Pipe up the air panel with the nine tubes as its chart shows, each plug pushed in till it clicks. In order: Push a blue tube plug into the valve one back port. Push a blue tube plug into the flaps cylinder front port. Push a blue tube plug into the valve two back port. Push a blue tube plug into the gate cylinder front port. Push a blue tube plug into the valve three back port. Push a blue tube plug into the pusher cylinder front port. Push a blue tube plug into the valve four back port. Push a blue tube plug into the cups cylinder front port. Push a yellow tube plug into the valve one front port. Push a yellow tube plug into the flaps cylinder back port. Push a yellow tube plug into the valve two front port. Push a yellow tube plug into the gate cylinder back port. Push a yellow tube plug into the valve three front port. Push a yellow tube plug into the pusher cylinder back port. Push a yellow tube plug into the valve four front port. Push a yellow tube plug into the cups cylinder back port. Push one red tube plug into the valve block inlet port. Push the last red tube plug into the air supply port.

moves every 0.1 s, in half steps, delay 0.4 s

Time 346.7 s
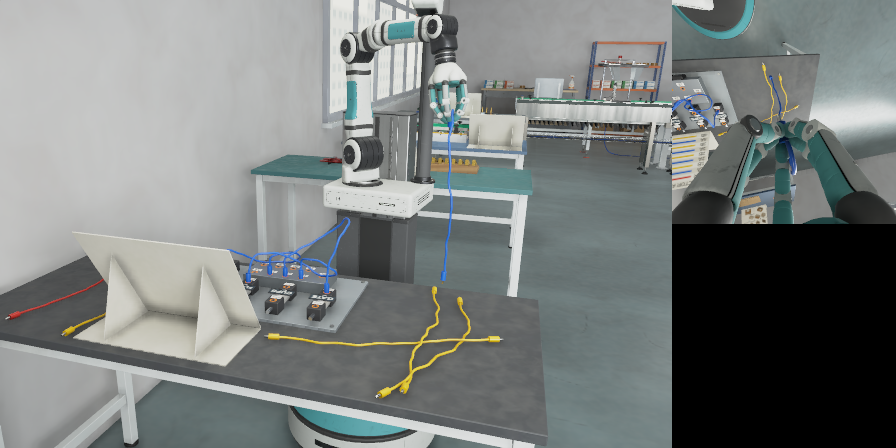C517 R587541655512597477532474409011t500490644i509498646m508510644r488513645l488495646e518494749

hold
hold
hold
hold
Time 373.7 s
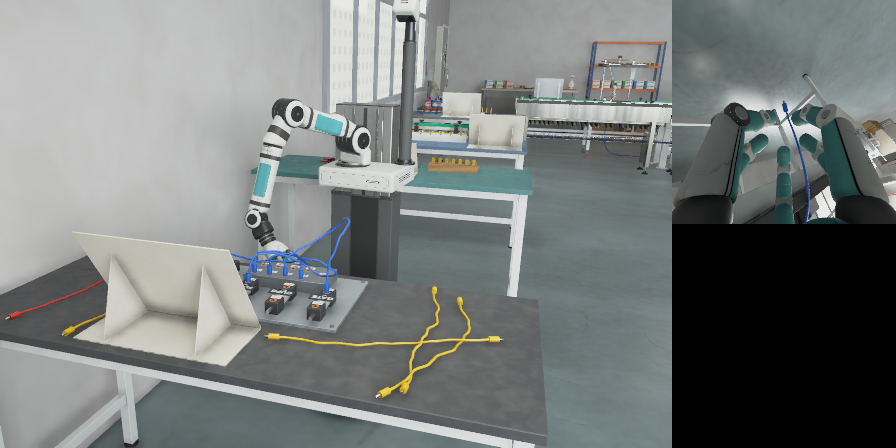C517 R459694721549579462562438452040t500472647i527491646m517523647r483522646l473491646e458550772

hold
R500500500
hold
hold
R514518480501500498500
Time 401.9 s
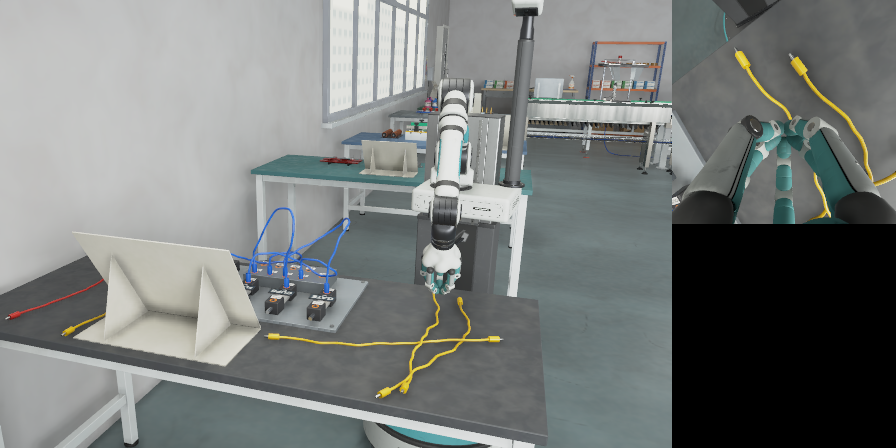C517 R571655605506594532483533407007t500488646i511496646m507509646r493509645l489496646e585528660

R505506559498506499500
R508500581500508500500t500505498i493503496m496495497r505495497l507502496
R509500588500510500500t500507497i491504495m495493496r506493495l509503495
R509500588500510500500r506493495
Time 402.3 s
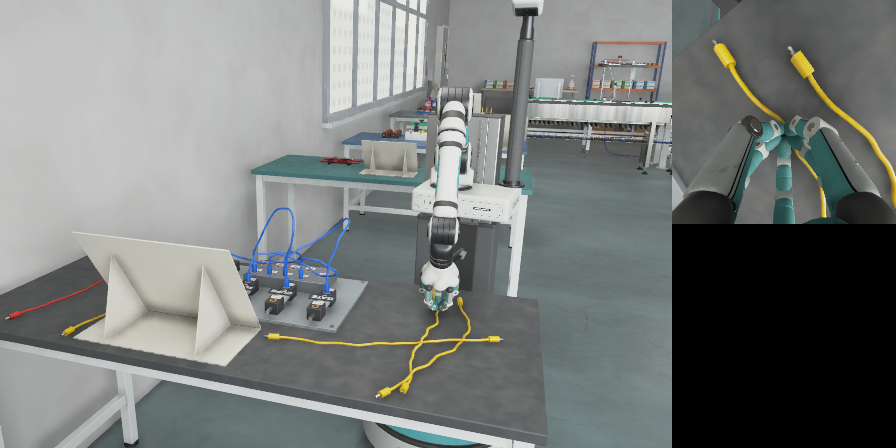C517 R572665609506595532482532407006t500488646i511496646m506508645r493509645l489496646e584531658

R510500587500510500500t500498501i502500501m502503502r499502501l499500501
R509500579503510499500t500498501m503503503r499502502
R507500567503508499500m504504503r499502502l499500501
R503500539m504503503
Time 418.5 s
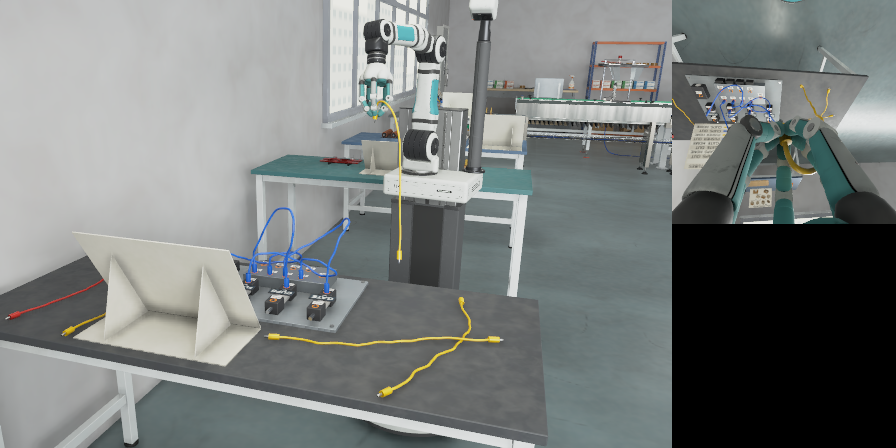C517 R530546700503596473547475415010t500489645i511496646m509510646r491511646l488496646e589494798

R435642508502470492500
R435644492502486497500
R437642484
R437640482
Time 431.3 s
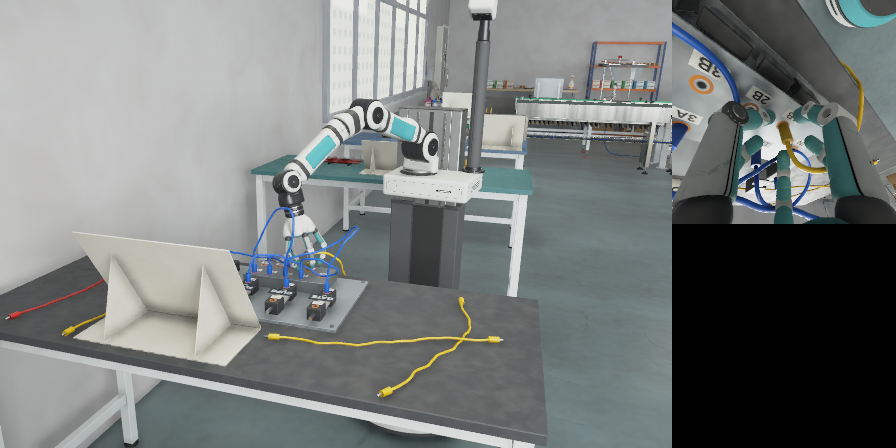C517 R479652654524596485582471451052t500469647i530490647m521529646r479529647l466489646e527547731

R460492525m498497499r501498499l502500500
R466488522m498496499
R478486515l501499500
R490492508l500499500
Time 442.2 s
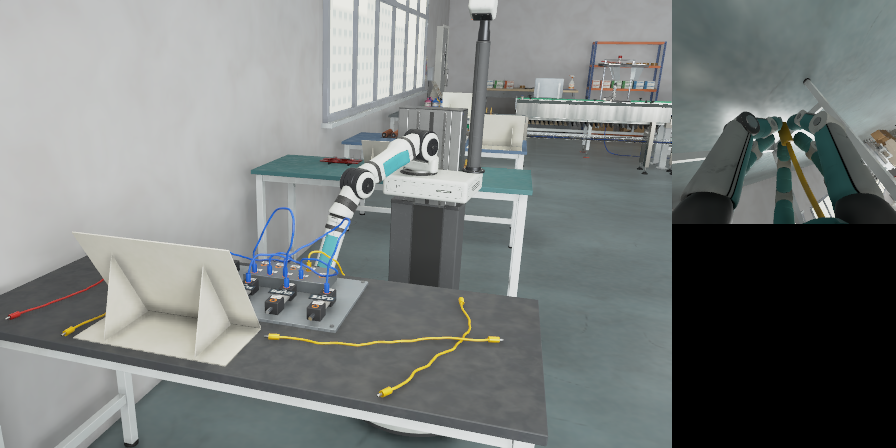C517 R515749680547583469564444447019t500484647i517495647m511515647r490514648l482494647e520607732

Ri499500499l505501500
Rt500505498i492503496m496494497r505493496l505501497
Rt500514493i479507488m488484489r513483488l517505488
Rt500519488i473509481m484478483r517478481l523507481
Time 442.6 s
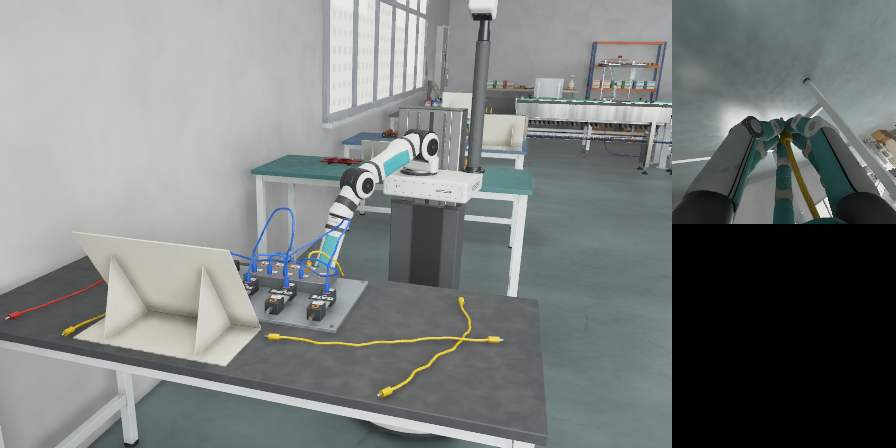C517 R515749680547583469564444447015t500486647i514496648m510513647r491512648l487496647e520607732

Rm485480484r516479482
Rt500517489l522507483
Rt500516490l522507484
hold
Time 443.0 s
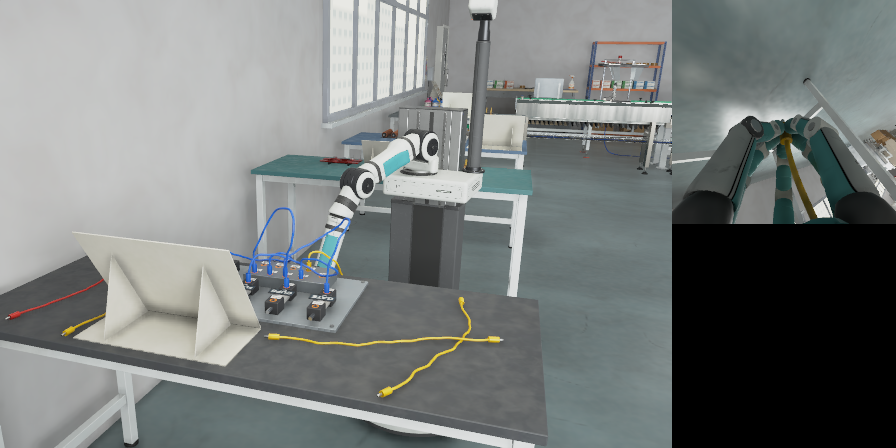C517 R515749679547583469564444447010t500489646i513496647m509511646r492510646l489497646e520607732

hold
hold
hold
hold
Ri474508481l521507485
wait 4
R507474520
R513446538
R515422553t500518488i472509479m484480482r517478481l522507484
R520408565t500521485i468510474m481476477r519475476l526508479
R519392567502502501500t500522485i467510473m480475476r520474475l527509478
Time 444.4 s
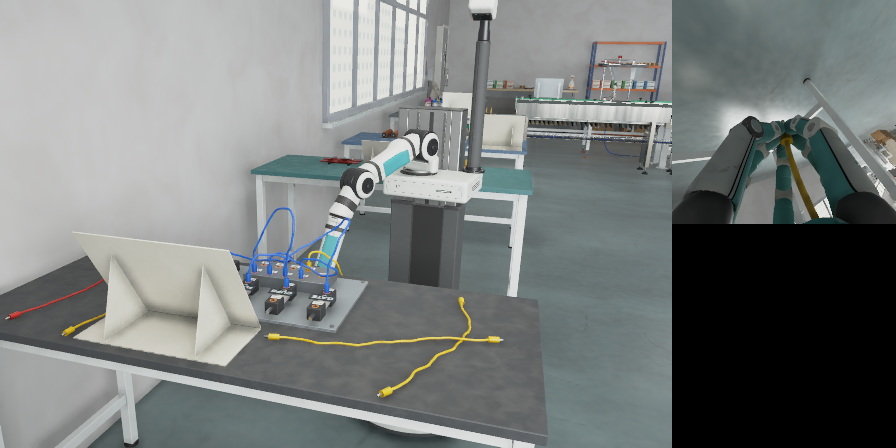C517 R515748680547583469564444447010t500489646i512496647m509511646r492510646l489497646e519603732

R517382563505504503500t500523484i466511471m480474475r521473473l529509477
R507376548509508505500
R496372530510512506500
R488366516512516507500l528509477
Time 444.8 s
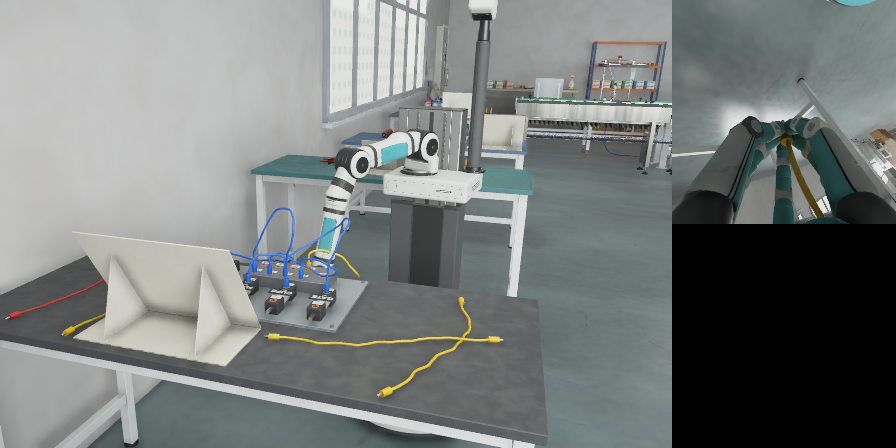C517 R519730692546583468564444447009t500489646i512496647m508511646r492510646l490497646e514578734

R482362508515520511500i467511472l530510474
R479362504514520513500
R479362504514520513500
R477358503513520514500
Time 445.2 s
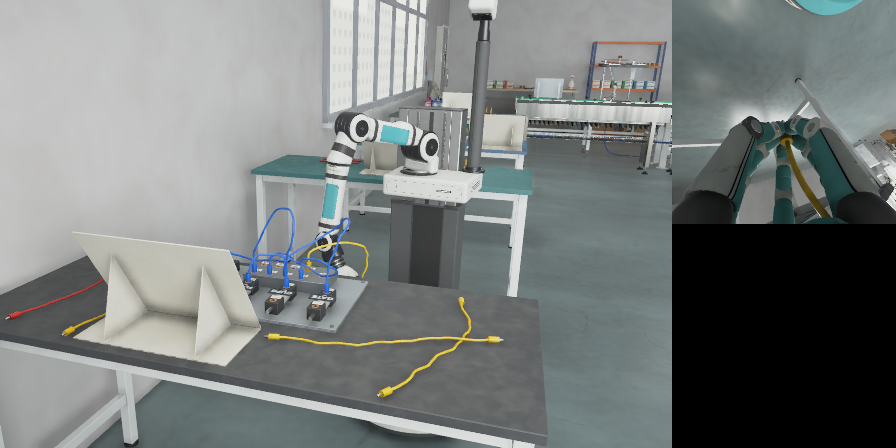C517 R519703702539587470561451438009t500489646i512496647m508511646r492510646l490497646e518547739

R476352502511520513500
R471350497510512515500
R467350490510496515500
R460352481508478514500
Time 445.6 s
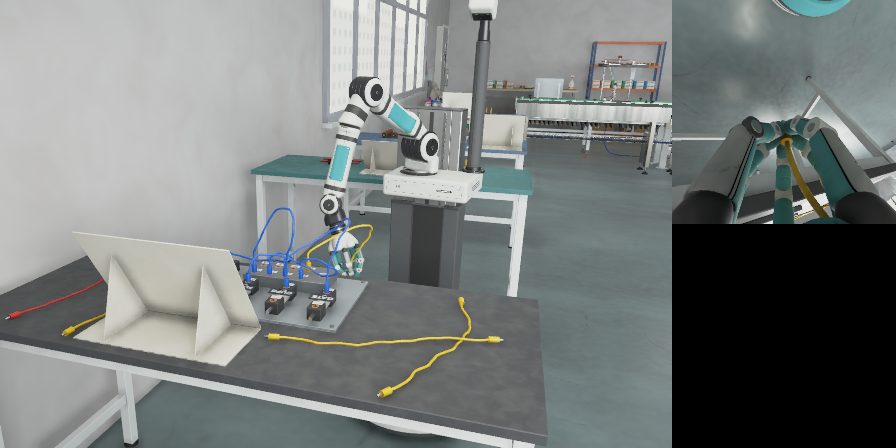C517 R514673703526593474555464425009t500489646i512496647m508511646r492510646l490497645e534520749

R451354474509458512500
R445360470510446511500
R446368469509442508500
R454384471507448504500
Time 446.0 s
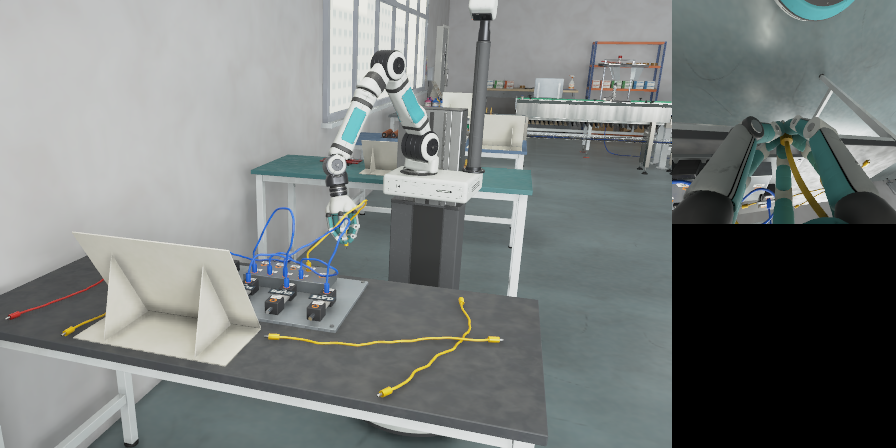C517 R507641702514597479556475421009t500489646i512496647m509511646r492510646l490497645e551504762

R466412478505460503500
R478444487503474502500
R489474496502488501500t500521486i469510475m482475478r519474476l528509477
R497492501t500516490i475508482m486480484r516480483l522507484
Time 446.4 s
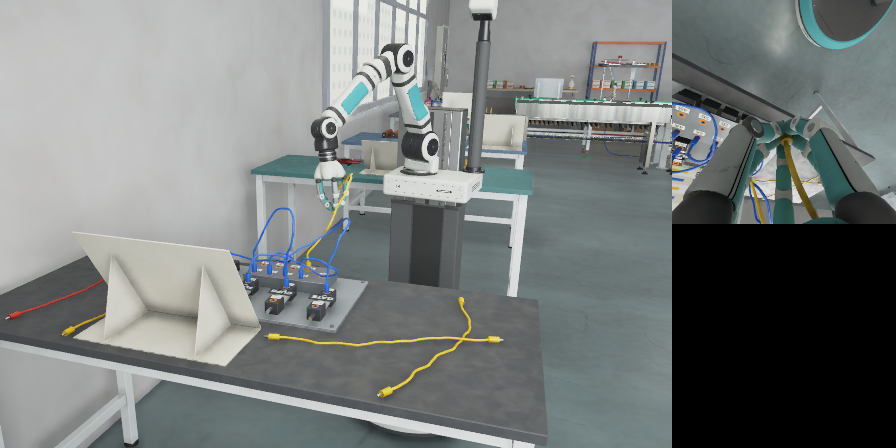C517 R497612696513599490584484448009t500489646i512496647m509511646r492510646l490497645e554502763

hold
hold
hold
hold
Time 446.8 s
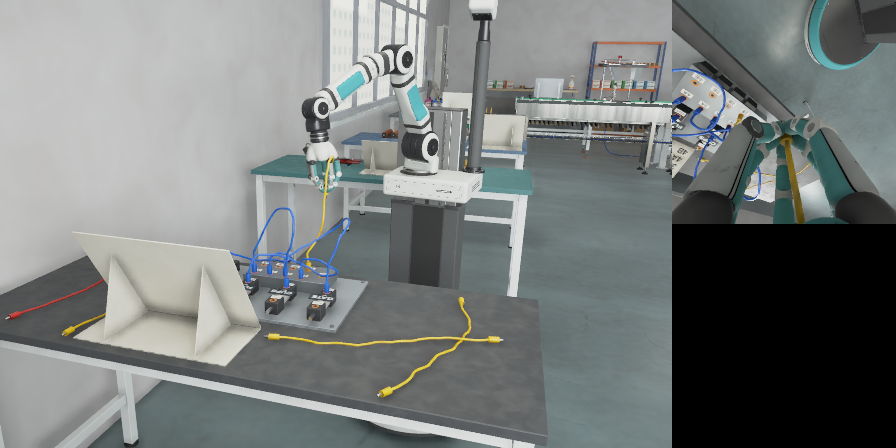C517 R493602693513599495591486461009t500489646i512496647m509511646r492510646l490497645e553503762

B501500500
B505498500
B513495500
B521492500
B528489499
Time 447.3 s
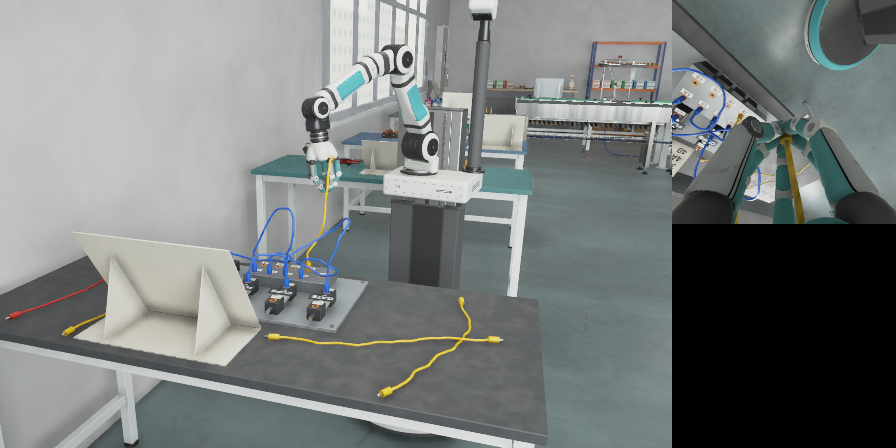C517 R493602693513599495591486461009t500489646i512496647m509511646r492510646l490497646e553503762

B535487499
B540485500
B545483500
B548481499
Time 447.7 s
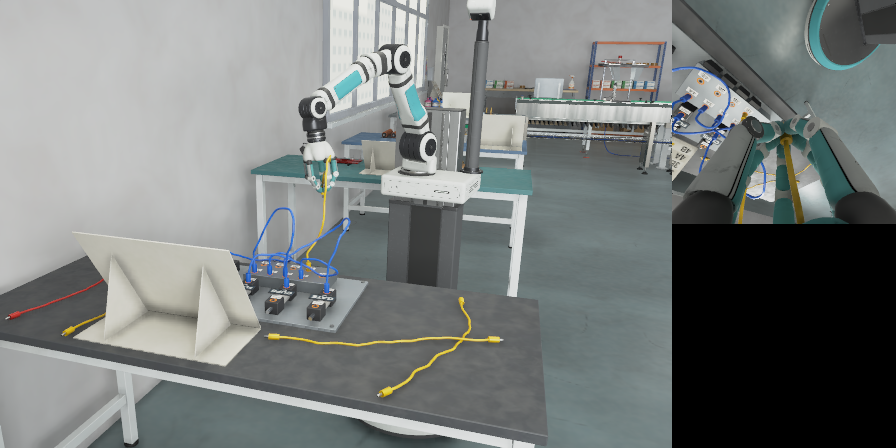C517 R488602689513599494591486461009t500489646i512496647m509511646r492510646l490497646e547503756

B550480499
B551480499
B551480499
B549481500
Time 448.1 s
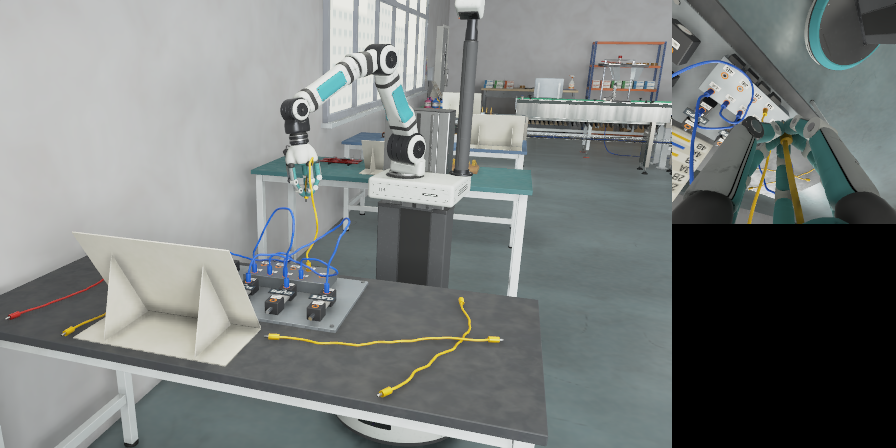C517 R473602675513599494591486461009t500489646i512496647m509511646r492510646l490497646e531503742

B547482500
B543484499
B537486499
B531488500
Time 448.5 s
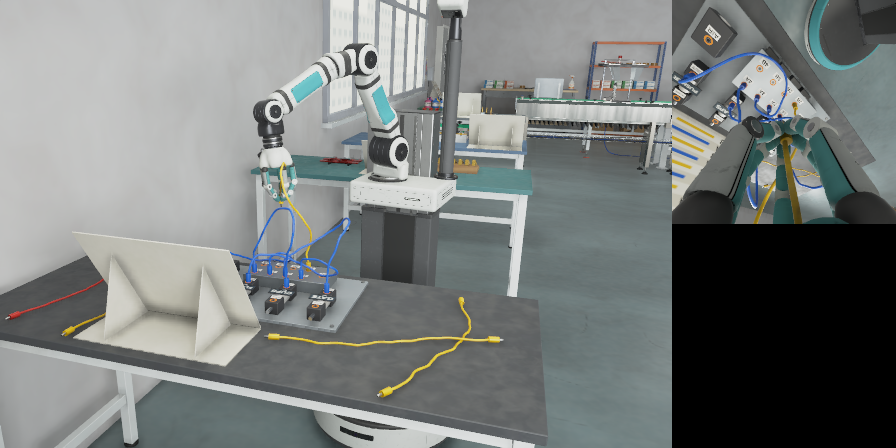C517 R455602659513599495591486461009t500489646i512496647m509511646r492510646l490497646e514503726

B524491500
B517494500
B509497500
hold
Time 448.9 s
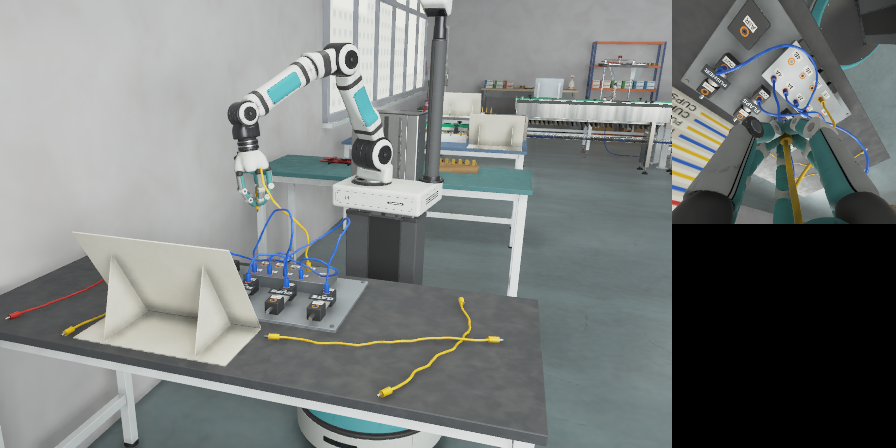C517 R440602646513599495591486461009t500489646i512496647m509511646r492510646l490497646e501503714

hold
hold
hold
R498500499
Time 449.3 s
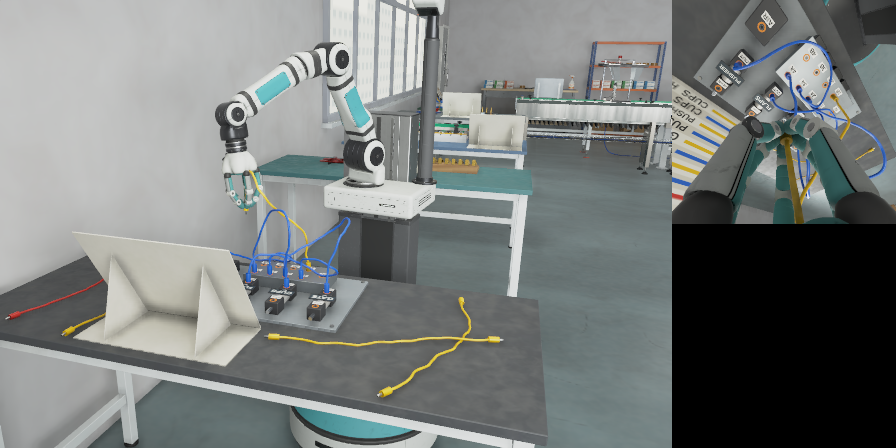C517 R435602642513599495591486461009t500489646i512496647m509511646r492510646l490497646e497503711

hold
hold
hold
R494502471499496497500
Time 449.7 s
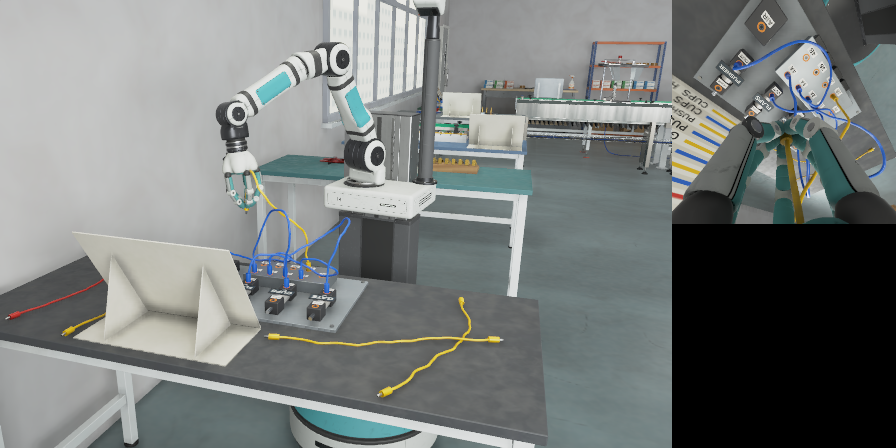C517 R436602642513599494591486461009t500489646i512496647m509511646r492510646l490497646e497503710

R489506436500490496500
R482512404500486493500
R478518387498482492500
R479536388498482492500t500518488i473509480m484479482r516478481l523507482
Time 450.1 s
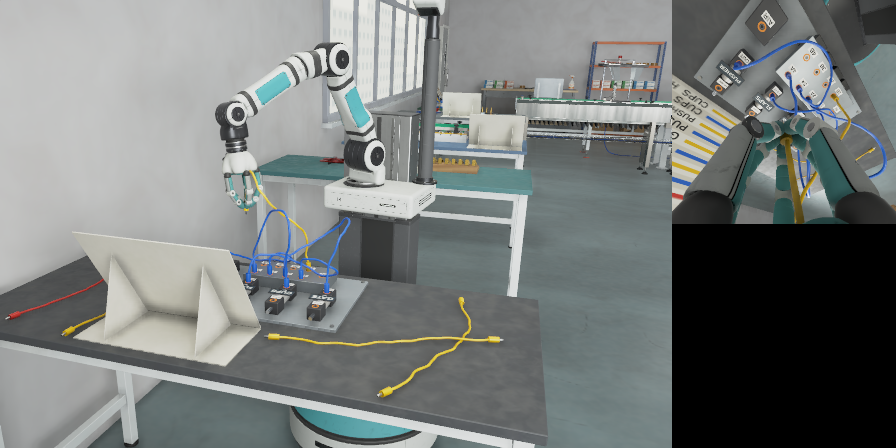C517 R435602639514599494591485462009t500489646i512496647m509511646r492510646l490497646e495504708

R483554407498486492500t500520487i470510477m482477480r518476478l526508479
R489574443498492496500t500522485i468511474m481475477r520474475l529509476
R495588476497496498500t500523483i467511472m480474475r521473473l530510474
R500588496
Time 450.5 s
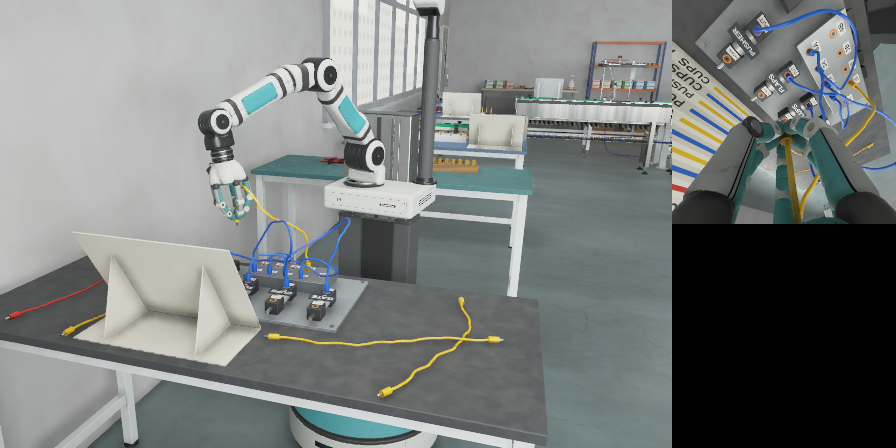C517 R431606619519598497594481472009t500489646i512496647m509511646r492510646l490497646e487514696

R500582500
R501572503
R501562503t500520486i469510475m482476478r519475476l527508478
R501554503t500518488i472509479m483478481r517477480l525507481
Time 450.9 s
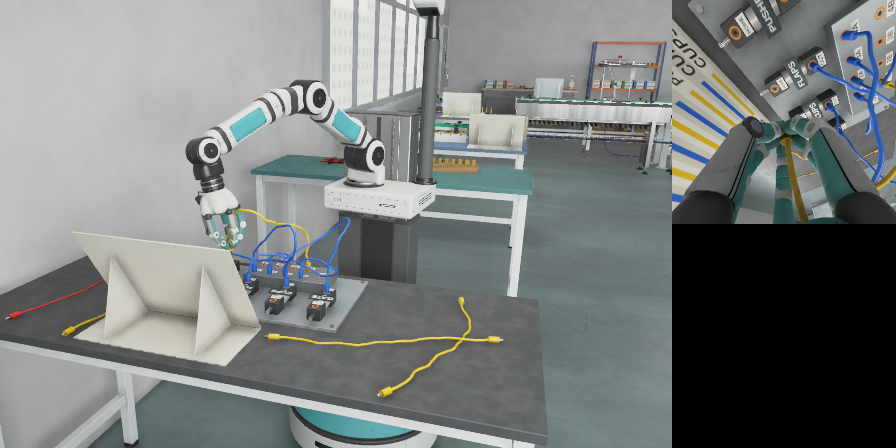C517 R429626607523597497595477478009t500489646i512496647m509511646r492510646l490497645e478532683

R501544503t500516490i475509482m485481484r515480483l522506484
R501526503
Rl522507484
hold
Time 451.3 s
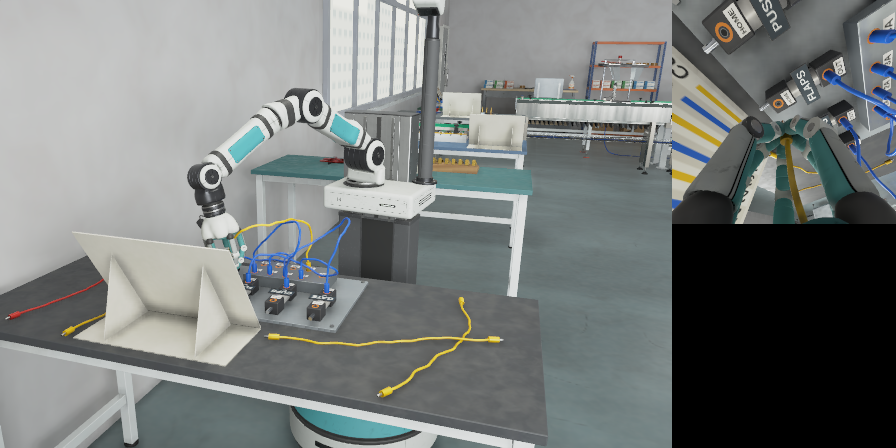C517 R429641607523597497595477478009t500489646i512496647m509511646r492510646l490497645e476537680

hold
hold
hold
hold
hold
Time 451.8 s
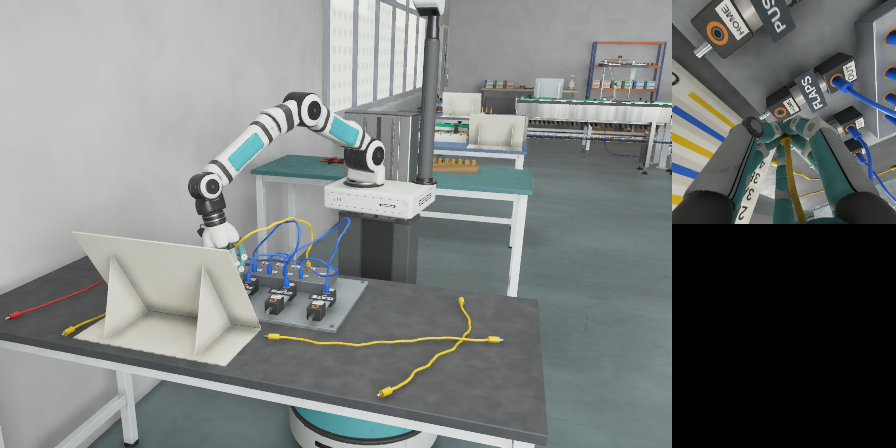C517 R429644608523597497595477478009t500489646i512496647m509511646r492510646l490497646e475539679

hold
hold
hold
hold
hold
hold
R501498503
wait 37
Ri474508481
hold
hold
hold
R502514501501500503500
R504530498501500505500
R504530498
R502522501
R501516503
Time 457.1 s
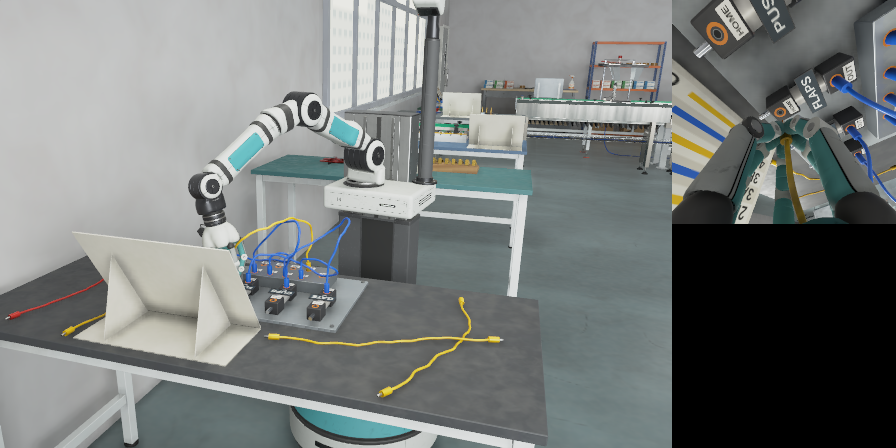C517 R429645608522598497595478478009t500489646i512496647m509511646r492510646l490497646e475539679

R501516503
Rt500518487i472509478m484478481r517477479l525508480
R502508501502500501500t500521485i469510475m482476478r519475476l528508477
Rt500523484i466511472m480474475r521473473l530509474
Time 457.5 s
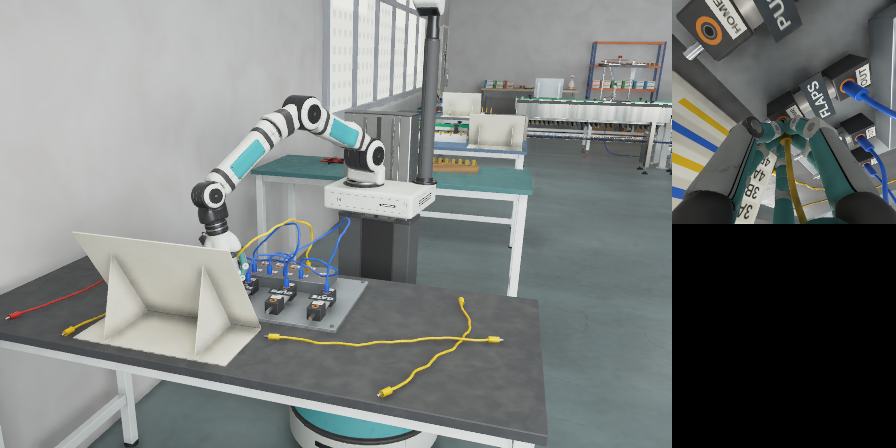C517 R430651607520598497595480478009t500489646i512496647m509511646r492510646l490497646e475541678

hold
Rt500522484
R501510503
R501516503
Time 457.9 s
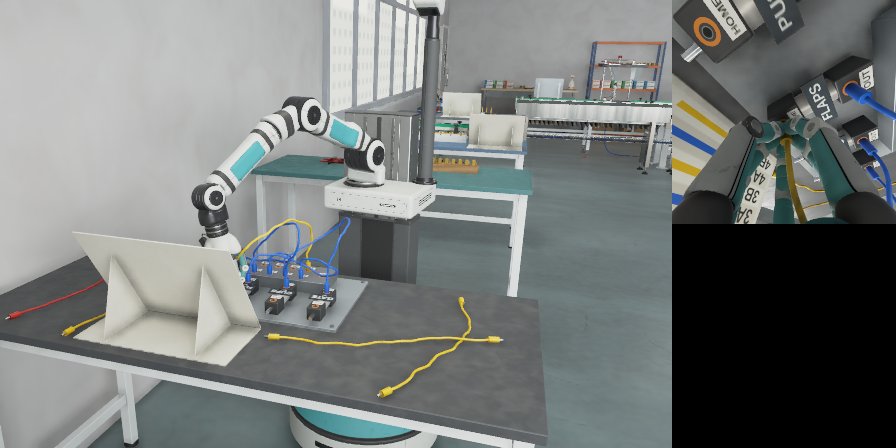C517 R430652607520598498596480478009t500489645i512496647m509511646r492510646l490497645e475542677

R501520503
R502524501
R502518501
hold
hold
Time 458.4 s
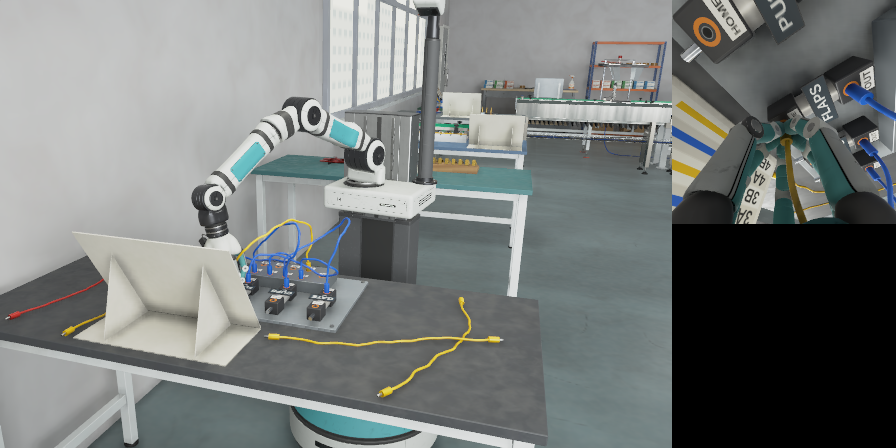C517 R430652607520598498596480478009t500490645i512496647m509511646r492510646l490497645e475543677

hold
R502510501
R502502501
R502496501
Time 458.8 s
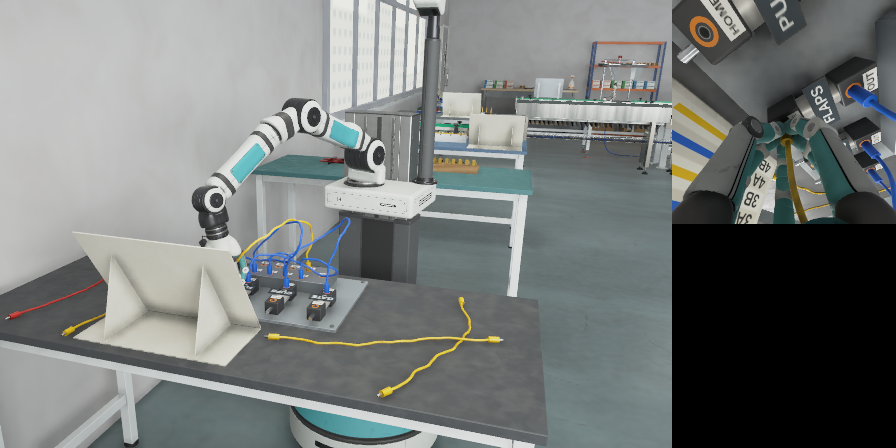C517 R430653607520598498596480478009t500490645i512496647m509511646r493510646l490497645e475543677

R501492503
hold
R502492501
hold
hold
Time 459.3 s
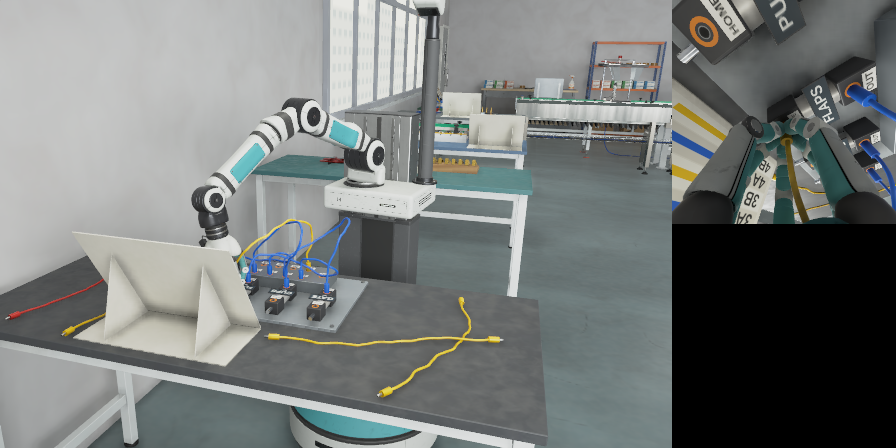C517 R430653607520598498595480478009t500490645i512496647m509511646r492510646l490497645e475543677

hold
R501494503i467511472l529509475
R500498504t500514490i476508481m485481483r515481482l520506484
Rt500499498i495502494m496496495r503496495l502501496
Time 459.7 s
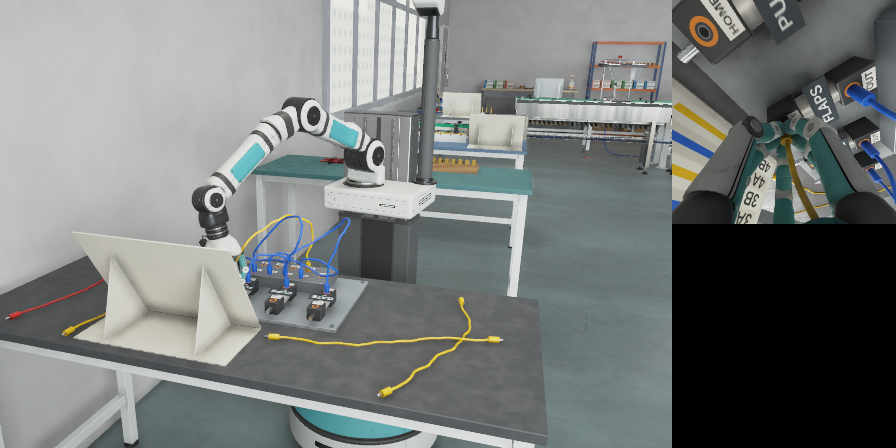C517 R430653607520598498596480478009t500489645i512496647m509511646r492510646l490497645e475542677

Rt500488501i509498499m504507500r494508500l489496501
Rt500487501i512497500m506509501r493511501l487496501
R499496502t500487502i512497501m506510502r493511502l486496502
R501496503t500495501i507498502m504506502r497506502l493498502
R501492503i502500501r499501500l498499501
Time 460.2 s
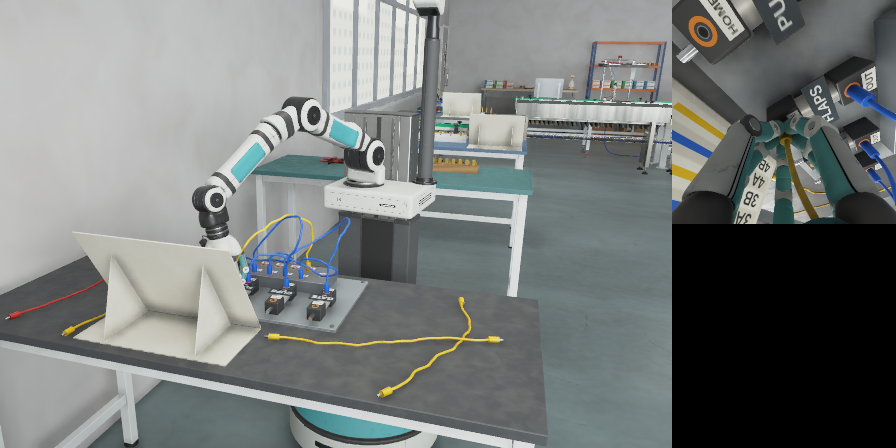C517 R430653607520598498596480478014t500486645i514495645m510512645r491511645l487496644e475542677

R502480501499496502500t500501500m501502501l501500500
R502472501497488505500t500501500i499500500r501499500
R502472501496472511500m499499500
R502474501497454517500
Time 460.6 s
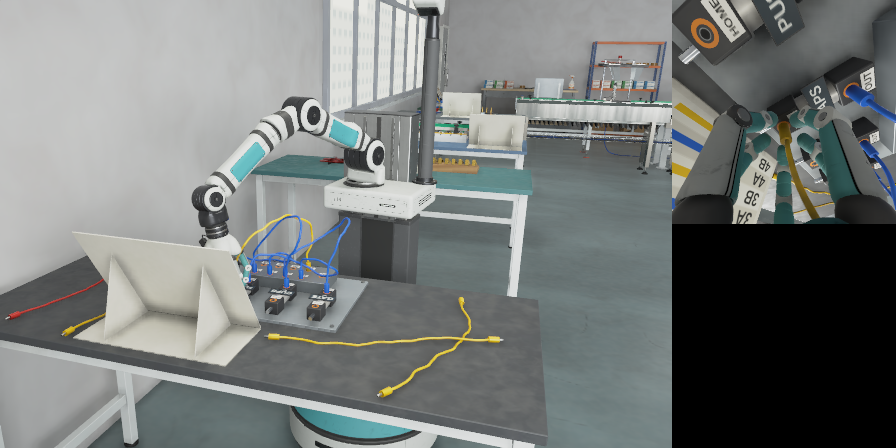C517 R429652607520598498595480478036t500474647i524492647m515521647r485521647l475492647e475542677

R503480502497440521500
R503482502497430521500
R502484501494426522500
R500486500491428523500
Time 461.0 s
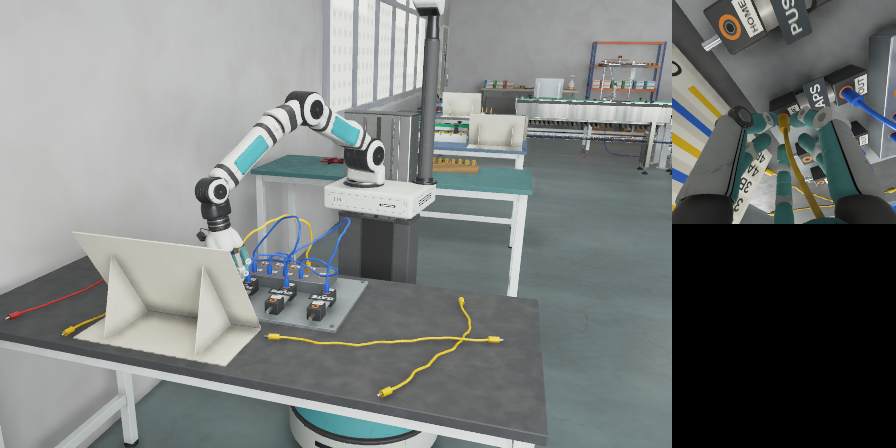C517 R429647607512599499599488499034t500475647i524492647m515521647r486520647l476492646e478537678

R498484499488440525500
R493482496482458527500
R488476493479478527500
R484472488478494526500
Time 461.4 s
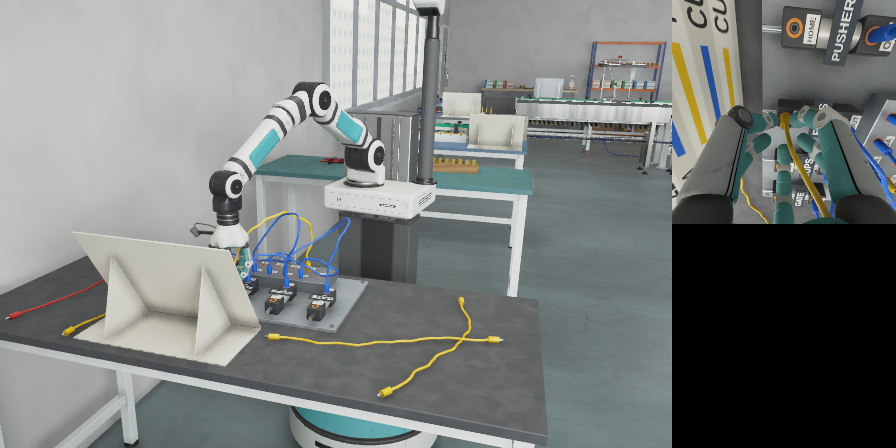C517 R429643607496600497586505551033t500475647i524492647m515520647r486520647l476492646e484529680

R483468485477500524500
R483466485481500521500
R485462486488500512500
R489464491
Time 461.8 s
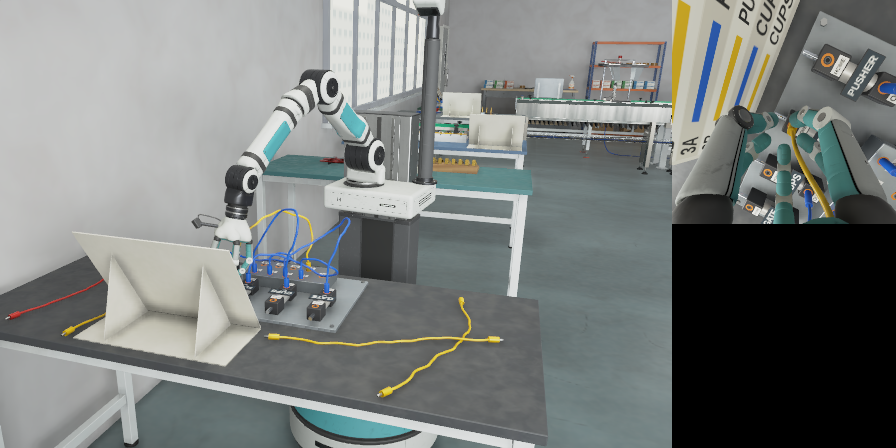C517 R426639604478595480570530565033t500475647i524492647m515520647r486520647l476492646e489521685

R491476495
hold
R501500503
hold
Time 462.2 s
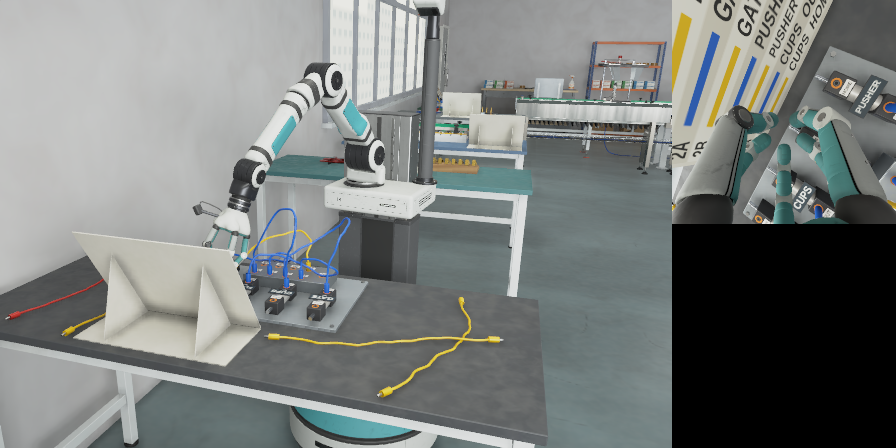C517 R423631601469591471567542561033t500475647i524492647m515520647r486520647l476492646e491517688

hold
hold
R501488503r499501500
R499474502t500496500i504499500m502503500r497503500l497499500
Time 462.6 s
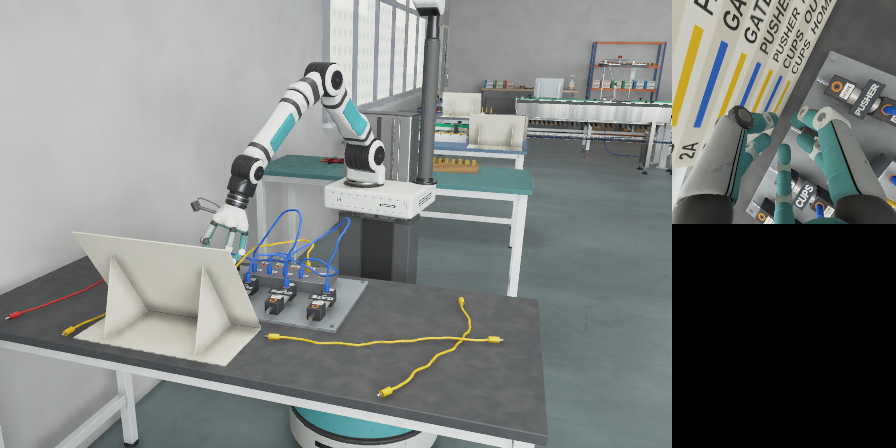C517 R422630601469591472567542561033t500475647i524492647m515520647r486520647l476492646e491517688

R499458502t500493500i507498500m504506500r495506500l493498500
R501448503t500493500i507498500m504506500r496506500
R501442503
R501440503
